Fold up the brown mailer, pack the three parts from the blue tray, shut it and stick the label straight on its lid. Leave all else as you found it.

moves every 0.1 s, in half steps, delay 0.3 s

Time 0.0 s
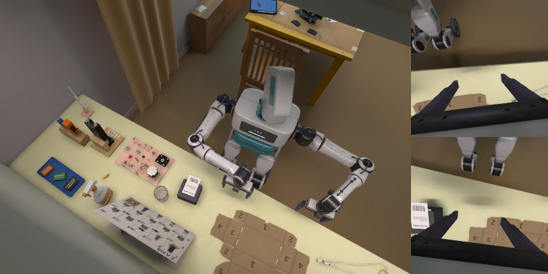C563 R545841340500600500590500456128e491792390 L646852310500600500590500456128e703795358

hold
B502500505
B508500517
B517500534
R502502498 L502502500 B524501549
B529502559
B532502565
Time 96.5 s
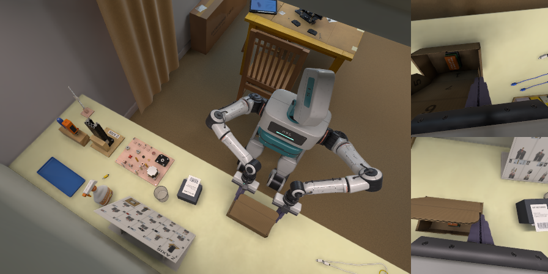C563 R547842329477588459415502553002e516770412 L595842301477588459589502454002e680756329

R499546520457500528500 L507546514455500522500
R499530512469500520500 L503530510469500518500e457568472
R498512506486500509500 L500512504488498509500e487538485
hold
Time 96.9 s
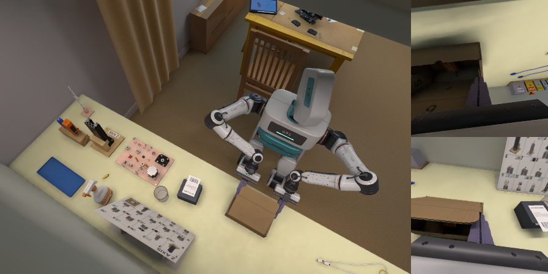C563 R548851334462564433414503551002e515771413 L596851307462564433588503452002e678760327

hold
L502500496500500500520
L502500498
hold
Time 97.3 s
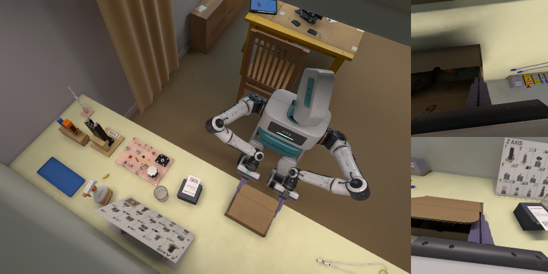C563 R548853335459555427414502551002e516777409 L596853308458555427588503452002e672769323

hold
hold
L502494506500500498500e506502498
R500500500 L509484514502502496500e522504497
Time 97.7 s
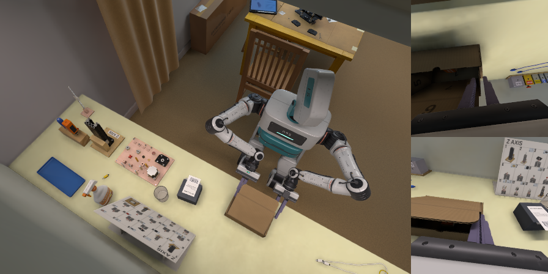C563 R548853335459555427414502551002e516777409 L597853308458555427588503452022e673770323

L522474533511502489500e548500498
L535464552525502481478e561480509
L548464532531502476500
L558468489535502476500
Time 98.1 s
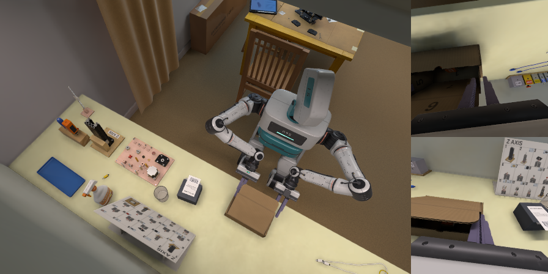C563 R548853335459555427414502551002e516777409 L598851310459557429587502451022e675770323

L547446472535500480500
L521408479531500482500
L471412511525500485500
L418446548521500487500e402446507
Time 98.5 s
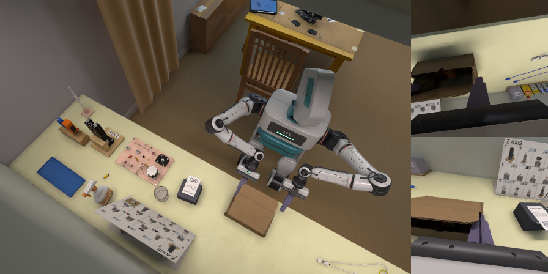C563 R548853335459555427414502551002e516777409 L609843313470578445587499451000e693765327

L395484565519500487500e366456505
L397506563517500489500e370478507
L420526548514500493500e398500503
R500500500498500498520 L447542531510500496500e432514497
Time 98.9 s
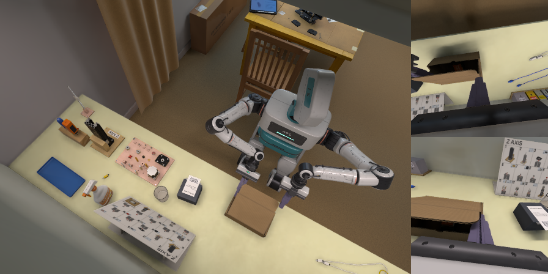C563 R548853335459555428414502551002e516777409 L599827318478590461587500450000e690755331

L475534515
R500500500498500500500 L492516504
hold
hold
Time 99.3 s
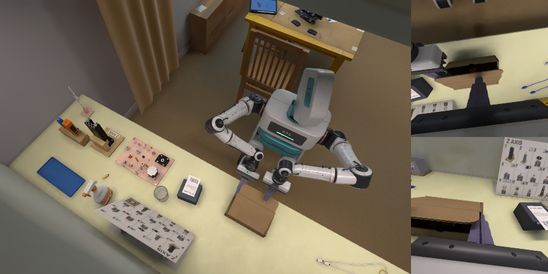C563 R548853335459555427414503551002e516777409 L583833327484594470587499450000e667753332

R504494506502500500500
R509484516504498500500
R518472535514498495500e499460520
R529464557527498489478e498442534
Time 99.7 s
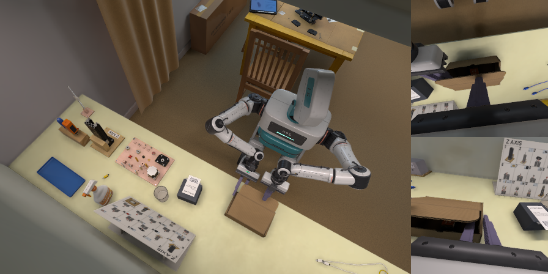C563 R548853336459555427414503551022e516778409 L583834327483594470587500450000e666754331

R505468556535498484500
R462482542535500482500
R430488510533500480500
R418486472535500478500
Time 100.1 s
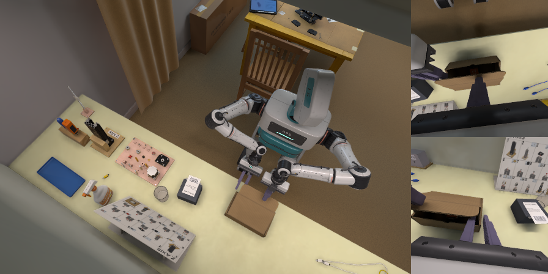C563 R552847345463567435413500550022e516770413 L583834327483594470587500450000e666754331

R438492431531500480500
R473502399523500485540
R510516387519500489540 L504512506
R538526388518500491540 L509526514
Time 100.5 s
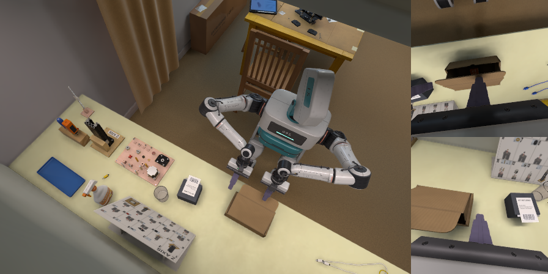C563 R537844343474586455414500550000e508766429 L583834327483594470587500450000e666754331

R555534397516498493540e582532388 L511540519
R561536403514498493540 L511550521502500500500
R566536415514500493530 L511558519
R573538430514500491500 L511562517e486516493
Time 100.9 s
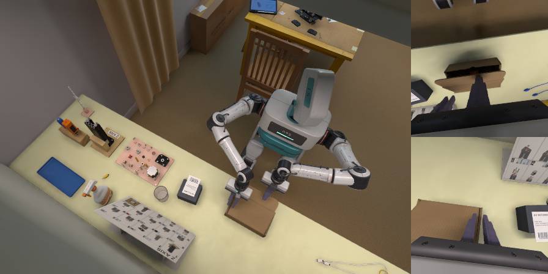C563 R541847319483594470414500550030e518771410 L584838329483594470587500450000e666755331

R567536447512498493500 L509560514e482514495
R554530461508498496500 L506552510
R537520478504500498500 L502536506
R516508491 L502516502
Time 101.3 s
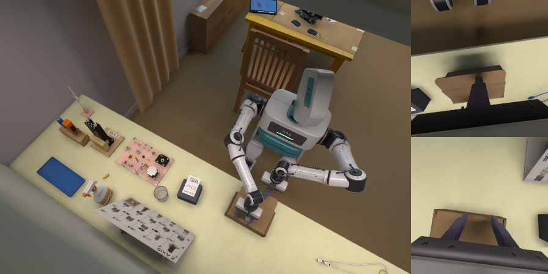C563 R555855302490598480413501550070e540781389 L586850333483594470587500450000e664758330

hold
hold
hold
R500510500
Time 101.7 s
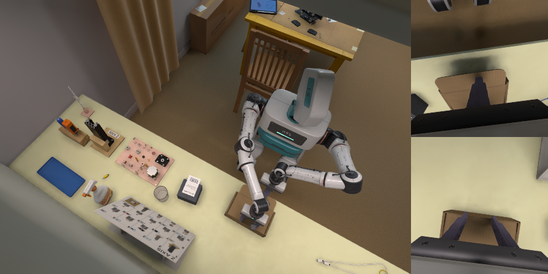C563 R561858298491598484413501550070e553788383 L587857334483594470587500450000e661761328

R500518502500498500500 L500502502
R500524502 L507520514502500498500
R500522500 L511536525504500496500
R500524500 L511536523510500494500
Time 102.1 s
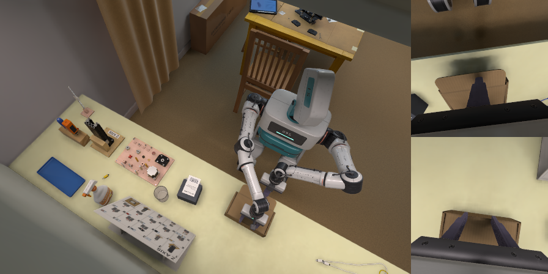C563 R561859298491598483413500550070e553788383 L587857334483594471587500450000e661761328

L509530516514500493500
L509534514519498489500
L507542512525500485500
L507550512529500485500
